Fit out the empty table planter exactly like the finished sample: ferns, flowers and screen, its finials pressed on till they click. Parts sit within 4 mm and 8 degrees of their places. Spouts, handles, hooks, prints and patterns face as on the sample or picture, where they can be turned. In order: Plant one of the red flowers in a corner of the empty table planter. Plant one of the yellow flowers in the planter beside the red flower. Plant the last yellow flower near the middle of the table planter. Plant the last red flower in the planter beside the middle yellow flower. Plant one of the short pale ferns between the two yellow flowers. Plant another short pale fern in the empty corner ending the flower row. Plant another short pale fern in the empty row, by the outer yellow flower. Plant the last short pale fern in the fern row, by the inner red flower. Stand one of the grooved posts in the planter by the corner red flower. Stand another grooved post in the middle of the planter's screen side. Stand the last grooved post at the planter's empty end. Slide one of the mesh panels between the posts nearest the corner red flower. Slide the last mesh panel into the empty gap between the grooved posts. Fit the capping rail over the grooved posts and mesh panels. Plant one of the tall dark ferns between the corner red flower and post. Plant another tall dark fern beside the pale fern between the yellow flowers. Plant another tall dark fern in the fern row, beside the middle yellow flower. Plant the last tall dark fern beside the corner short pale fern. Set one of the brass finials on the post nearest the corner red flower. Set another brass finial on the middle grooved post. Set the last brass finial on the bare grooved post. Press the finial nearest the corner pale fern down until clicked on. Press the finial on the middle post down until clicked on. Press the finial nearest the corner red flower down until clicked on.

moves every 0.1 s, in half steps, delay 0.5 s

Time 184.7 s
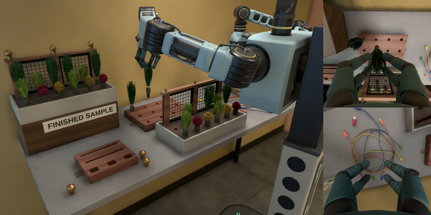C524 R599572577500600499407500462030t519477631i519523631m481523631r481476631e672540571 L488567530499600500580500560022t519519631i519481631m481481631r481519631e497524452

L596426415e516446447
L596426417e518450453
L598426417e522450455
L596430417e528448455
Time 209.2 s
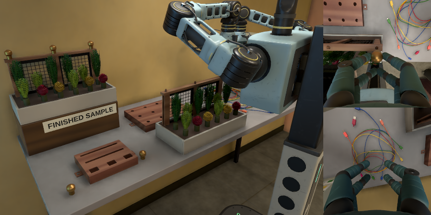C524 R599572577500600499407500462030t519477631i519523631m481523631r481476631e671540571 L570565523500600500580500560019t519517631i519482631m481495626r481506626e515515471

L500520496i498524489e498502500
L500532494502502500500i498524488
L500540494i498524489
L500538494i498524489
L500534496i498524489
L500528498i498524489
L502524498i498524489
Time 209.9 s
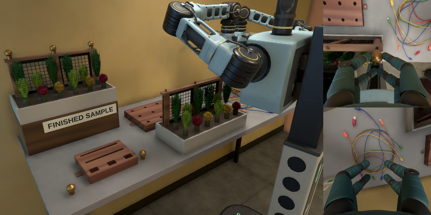C524 R599572577500600499407500462030t519477631i519523631m481523631r481476631e671539571 L570568523500600500580500560019t519517631i519482631m481495626r481506626e515516471

L502518496i498524489
Li498524489
L500504496i498524489
Li498524489
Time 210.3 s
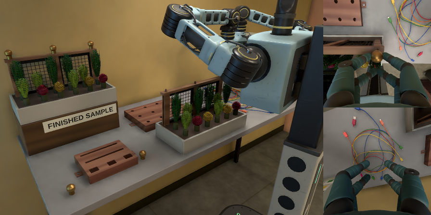C524 R599572577500600499407500462030t519477631i519523631m481523631r481476631e671539571 L570574523500600500580500560019t519517631i519482631m481495626r481506626e514518471

Li498524489
Li498524489
Lt500489496i499519492m500507497r500493497
Lt500496499i500507498m500502499r500498499
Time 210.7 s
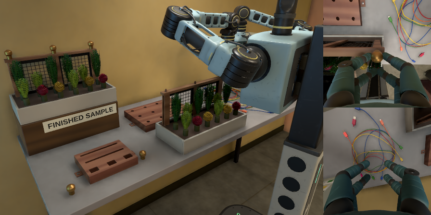C524 R599572577500600499407500462030t519477631i519523631m481523631r481476631e671539571 L570576523500600501580500560019t519517631i519482631m481495626r481506626e513519472

Lt500501500i500499500m500499500r500501500
Lt500503500i500497500m500497500r500503500
L500500498t500505500i500495500m500495500r500505500
Lt500509500i500491500m500486503r500513503
Lt499507500i500493500m500485504r500514504
Lt499504500i500497500m500487504r500513504
L500498496t499500500m500491502r500509502
hold
L500496496
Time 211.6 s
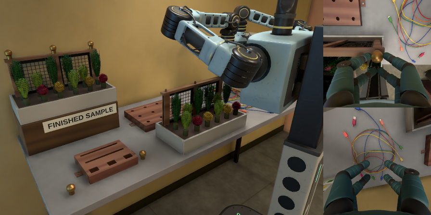C524 R599572577500600499407500462030t519477631i519523631m481523631r481476631e671539571 L570577523500600500580500560027t519521631i519478631m481491627r481510627e513519472

L500478496
L498456496
L488436491500496500500
L469428483500490500500
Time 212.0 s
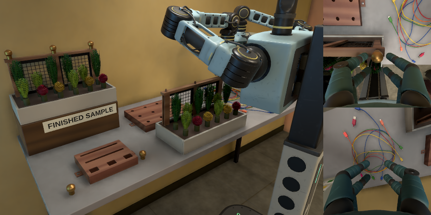C524 R599572577500600499407500462030t519477631i519523631m481523631r481476631e671539571 L570576523500600500580500560037t518527631i519473631m481476631r481524631e513519472

L438440467500478500500
L408460450500468500500
L389486437500462500500
L381504430498458500500
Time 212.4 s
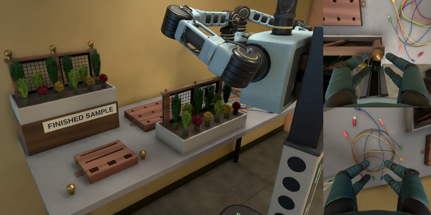C524 R599572577500600499407500462030t519477631i519523631m481523631r481476631e671539571 L570572523500600501580500560036t518526631i519474631m481475631r481525631e513517471

L380516424498456500500e437516389
L384520421498456500500e444520382
L386522415498456502500e454524378
L390524411498456502500e462532374
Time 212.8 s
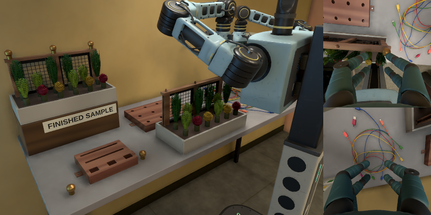C524 R599572577500600499407500462030t519477631i519523631m481523631r481476631e671539571 L560563518500600501572499569036t518526631i519474631m481475631r481525631e505515460

L392524407498456502500e472536371
L395524403498456500500e482540369
L399524399498456500500e494542368
L403524394498454500500
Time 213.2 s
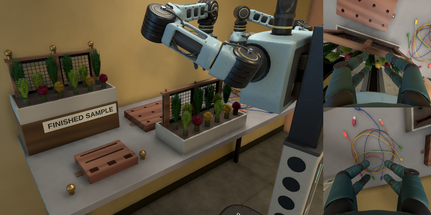C524 R599572577500600499407500462030t519477631i519523631m481523631r481476631e672540571 L540565506501600501553499585036t518526631i519474631m481475631r481525631e495518440

L409524392498454502500
L413524388498456502500
L417524386498456502500
L420524384498456500500
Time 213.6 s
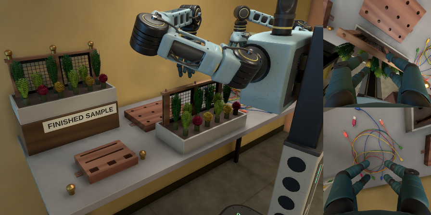C524 R599572577500600499407500462030t519477631i519523631m481523631r481476631e672540571 L522569492501600501530499595036t518526631i519474631m481475631r481525631e492524418

L424526379498456500500
L430532379498458500500
L438548383498460502500
L447566392498464502500
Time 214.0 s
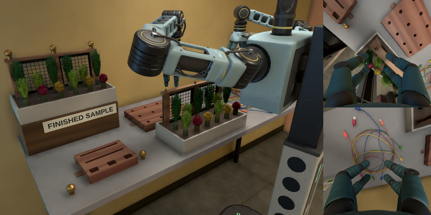C524 R599572576500600499407500462030t519477631i519523631m481523631r481476631e671540571 L507573474500600501505499600036t518526631i519474631m481475631r481525631e495533397

L462592418498472502500
L475614443498482500500e550534462
L489628471498490502500
L495632486
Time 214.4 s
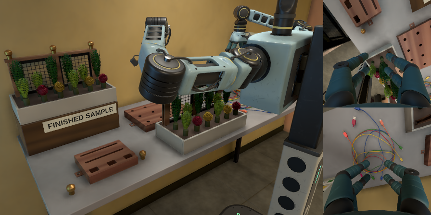C524 R598572576500600499407500462030t519477631i519523631m481523631r481476631e671540571 L494577455501600502481499598036t518526631i519474631m481475631r481525631e505543379

L502618494
L502600496
L504574498
L504554498
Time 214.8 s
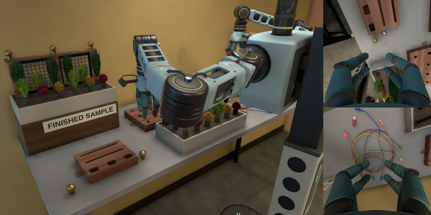C524 R598572576500600499407500462030t519477631i519523631m481523631r481476631e671540571 L488593443501600501466499594036t518526631i519474631m481475631r481525631e515549371

L502534498
L502522500500500500500
L500512500
hold
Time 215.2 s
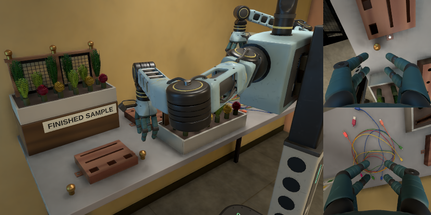C524 R598572576500600499407500462030t519477631i519523631m481523631r481476631e671540571 L487611442500600500465500594036t518526631i519474631m481475631r481525631e515549371

hold
hold
hold
hold
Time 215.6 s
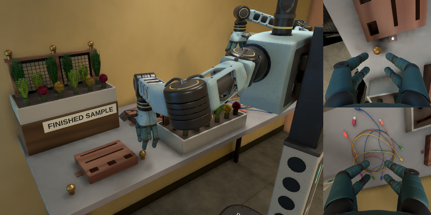C524 R598572576500600499407500462030t519477631i519523631m481523631r481476631e671540571 L487617442500600501465500594036t518526631i519474631m481475631r481525631e514549371

hold
L504500502
hold
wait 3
L504514500
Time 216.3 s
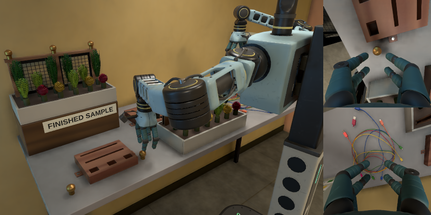C524 R598572576500600499407500462030t519477631i519523631m481523631r481476631e671540571 L487618442500600500465500594036t518526631i519474631m481475631r481525631e514549371

L504528500
L504542500
L502544500
L504538500
L502528500
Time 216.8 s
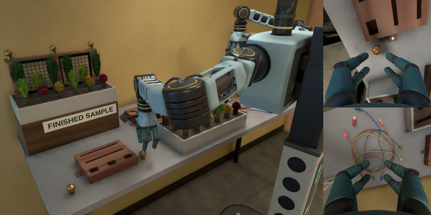C524 R598572576500600499407500462030t519477631i519523631m481523631r481476631e671540571 L487619442500600500465500594036t518526631i519474631m481475631r481525631e514549371

L502516500
L502508498
hold
hold
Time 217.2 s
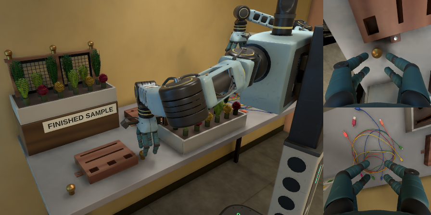C524 R598572576500600499407500462030t519477631i519523631m481523631r481476631e671540571 L488626442500600500465500594036t518526631i519474631m481475631r481525631e512549373

hold
L500498498t500488500i500512500m500512500r500489500
L498498496
Lt500494500i500509500m500508500r500492500
